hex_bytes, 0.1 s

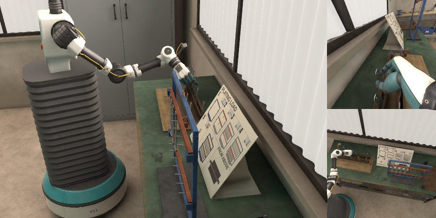R 154 773 1663, 67 74 5, 9 -2 -100, 8, tips 15 30 124, 15 64 125, 7 43 70, -10 40 62, -21 39 56. Base. Camera 1681, -2 49 87, 100 3 0

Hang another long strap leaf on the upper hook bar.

800800800800800800FFF8008008008008008008008017F380180B7F07F980A7EC800800800
